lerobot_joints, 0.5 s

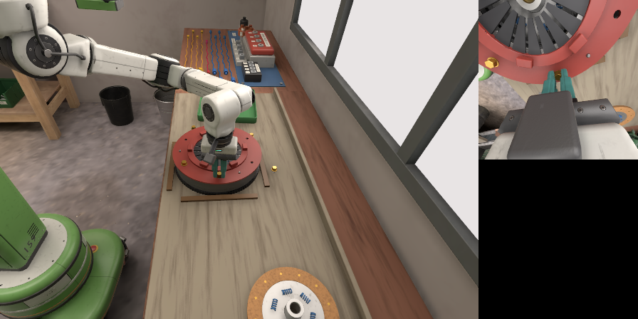R joints -60 63 89 110 -65 -99 -136, 725 5 118, 0 0 -100, 100 -4 0, 13. Torso joints 546. Base. Camera 750 -564 696, 4 73 -68, 100 0 6
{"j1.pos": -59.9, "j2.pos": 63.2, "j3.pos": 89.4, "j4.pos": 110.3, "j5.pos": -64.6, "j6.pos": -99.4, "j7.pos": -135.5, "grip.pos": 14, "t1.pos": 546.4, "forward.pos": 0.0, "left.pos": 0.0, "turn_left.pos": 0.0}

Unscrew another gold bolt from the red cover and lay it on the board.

{"j1.pos": -59.7, "j2.pos": 62.6, "j3.pos": 88.1, "j4.pos": 110.4, "j5.pos": -64.4, "j6.pos": -100.9, "j7.pos": -141.6, "grip.pos": 8, "t1.pos": 546.2, "forward.pos": 0.2, "left.pos": -0.1, "turn_left.pos": 0.0}
